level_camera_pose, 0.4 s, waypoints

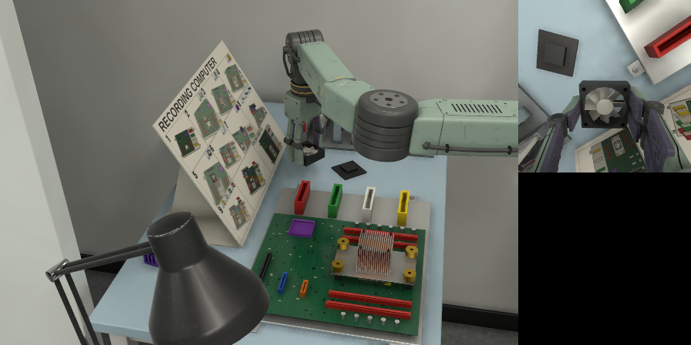R 68 745 1248, 0 100 1, -76 0 -65, 57. Base. Camera 809, -3 54 84, 100 5 0
R517686562500600501424500435057 B500500500

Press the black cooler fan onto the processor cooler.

R526674529500600500440500420045
